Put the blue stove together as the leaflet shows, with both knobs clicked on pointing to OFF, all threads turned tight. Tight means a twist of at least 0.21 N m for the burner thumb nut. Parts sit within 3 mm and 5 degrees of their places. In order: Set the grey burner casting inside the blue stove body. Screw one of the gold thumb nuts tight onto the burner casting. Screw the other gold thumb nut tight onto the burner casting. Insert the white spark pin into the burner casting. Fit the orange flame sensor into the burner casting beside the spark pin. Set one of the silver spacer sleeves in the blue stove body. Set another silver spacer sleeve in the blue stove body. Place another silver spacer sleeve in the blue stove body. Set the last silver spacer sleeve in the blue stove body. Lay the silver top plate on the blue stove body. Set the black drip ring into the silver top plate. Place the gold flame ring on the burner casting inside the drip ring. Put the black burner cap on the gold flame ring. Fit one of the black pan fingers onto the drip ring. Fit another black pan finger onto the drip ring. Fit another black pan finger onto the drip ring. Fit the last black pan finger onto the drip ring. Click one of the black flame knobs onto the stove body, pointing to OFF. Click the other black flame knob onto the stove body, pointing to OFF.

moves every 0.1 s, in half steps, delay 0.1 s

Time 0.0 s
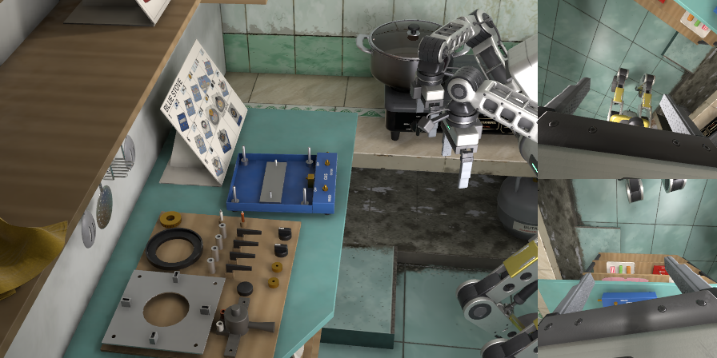C538 R588777662500600501509501400110e629738718 L586753577500600500491500600110e644721540

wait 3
R500502500e498494503 L500502500e500492496
Re497488505 Le503484492
Re498486506 Le501482491
Re498484506 Le501480491
Re497482505 Le501478491
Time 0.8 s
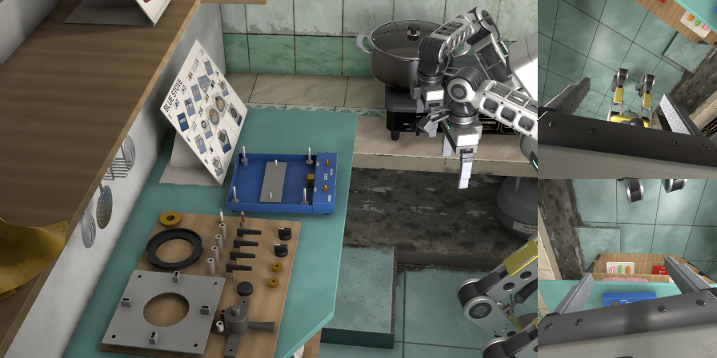C538 R588778662500600501509501400110e629735719 L586753577500600500491500600110e644717538

Re496480507 Le502474489
Re496478507 Le500470488
Re495474508 Le500468488
R500502500e495472508 L500502500e499466487
Re493472507 Le499464487
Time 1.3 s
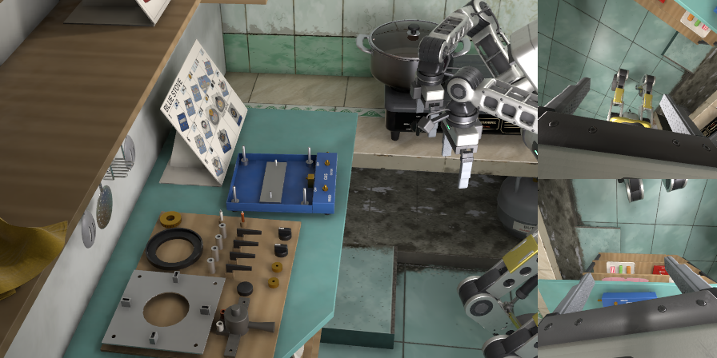C538 R588778662500600501509501400110e628728721 L586753577500600500491500600110e644709535

Re493470507 Le497464489
Re494470506 Le496464491
Re492470505 Le496464491
Re492470505 Le496464491
Re492470505 Le494464491
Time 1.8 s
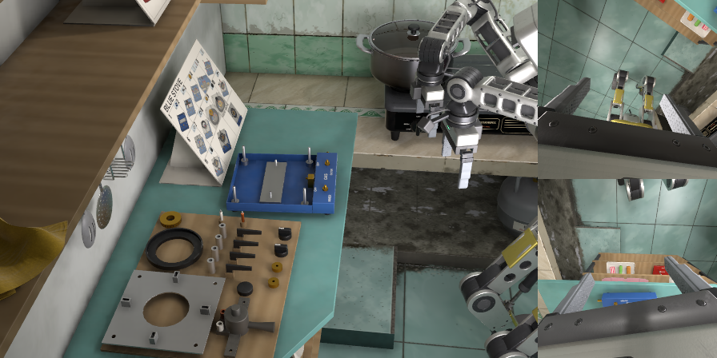C538 R588778662500600501509501400110e626720723 L586753577500600500491500600110e643699532

Re491470504 Le493464493
Re491470504 Le493464493
Re492470502 Le493464496
Re490470501 Le493466496
R500498500e490470501 Le490466496
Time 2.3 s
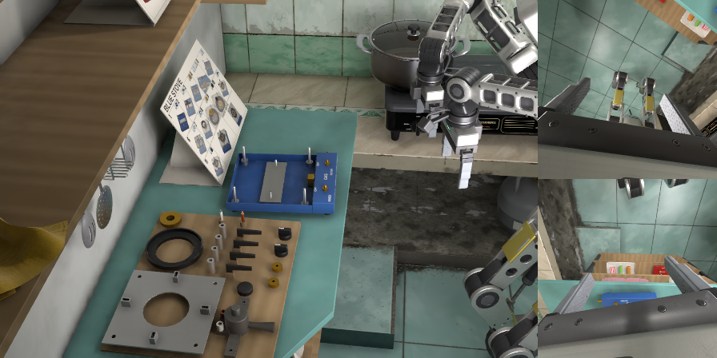C538 R588778662500600501509501400110e624713723 L586753577500600500491500600110e642691531

Re490474501 L500498500e492470497
Re493478500 Le494474498
Re493480500 Le494478498
Re494484498 Le494482498
Re496486500 Le496486500
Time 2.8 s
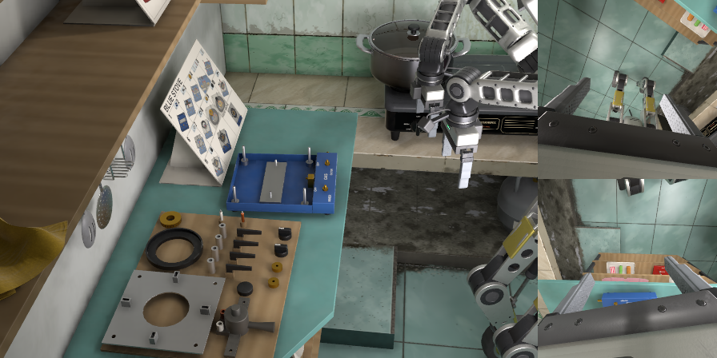C538 R588778662500600501509501400110e621707723 L586753577500600500491500600110e640683531

R500498500
Re497494501 L500498500e498492499
hold
hold
hold
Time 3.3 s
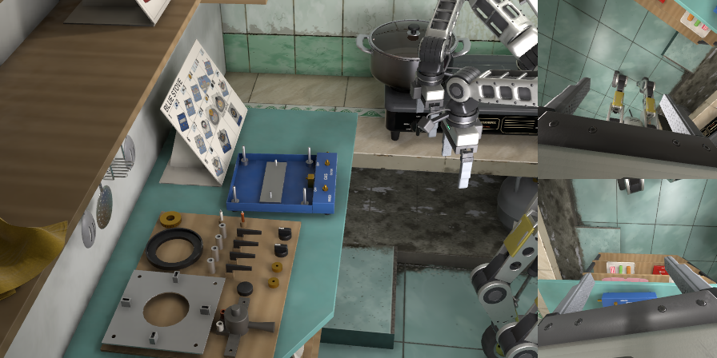C538 R588778662500600501509501400110e620704723 L586753577500600500491500600110e639681530

hold
B500500501
B500500507
B500500516
B500500526
B500500536
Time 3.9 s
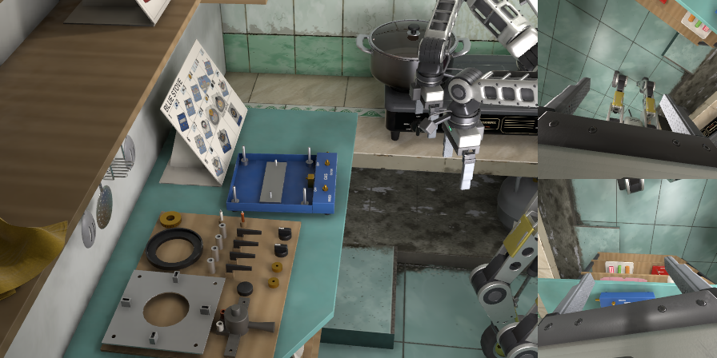C538 R586777659500600501513501401110e616704721 L588753574500600500488500599110e643681529

R499500497 L501500498 B500500545
B500500553
B500500560
B500500566
B500500572
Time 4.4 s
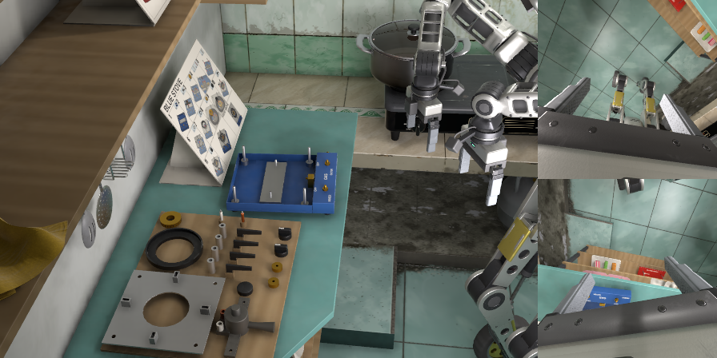C538 R580777640500600501532501405110e595704705 L598753557500600500469500595110e662681523

L501500498 B500500576
B500500578
B500500579
B500500579
B500500578
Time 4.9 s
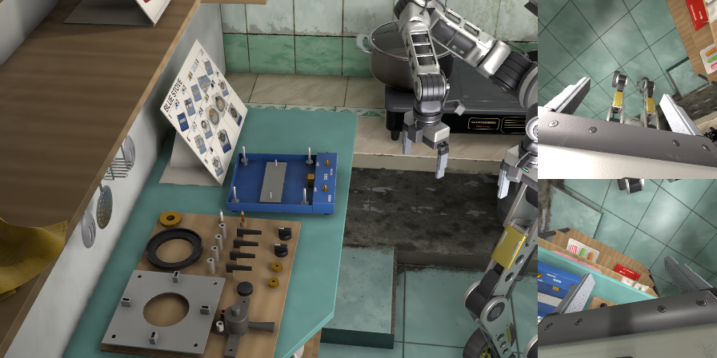C538 R578777610500600501558501418110e573704677 L620753536500600500442500582110e691681522

B500500575
B500500571
B500500566
B500500560
B500500553
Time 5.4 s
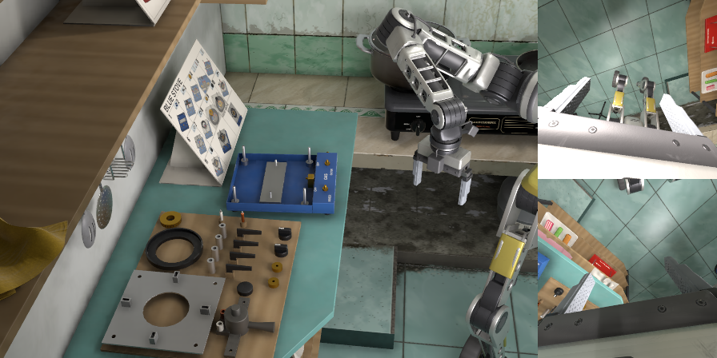C538 R583777586500600501576501435110e563704652 L642753524500600500424500565110e712681527

B500500544
L497498501 B500500535
B500500526
R499500502 B500500517
hold
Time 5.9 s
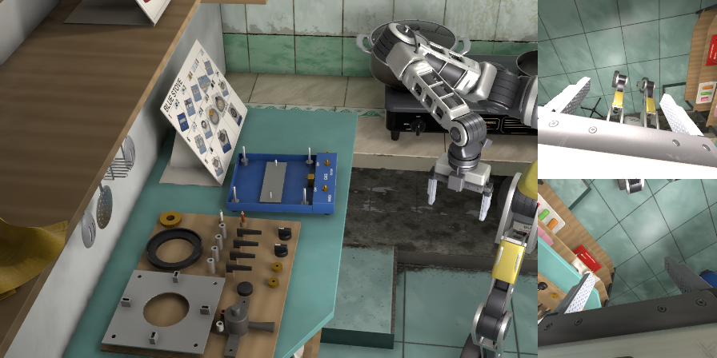C538 R590777570499600501586501449110e559704632 L657753519500600500414500552110e726681534

L499500502 B504500496
B512500486
R498500499 B521500477
B530499468
L497502498 B537498460
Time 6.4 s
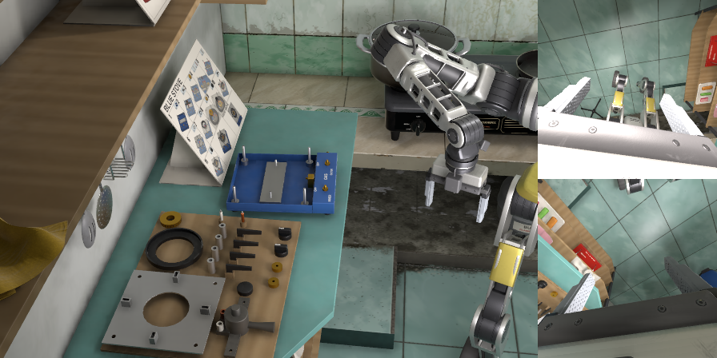C538 R586777570499600500584501446110e557704633 L652753516500600500416500554110e721681529

R497502501 B544498452
B550498445
B556497439
R500500500 B561496434
R499500502 L497500501 B565496429
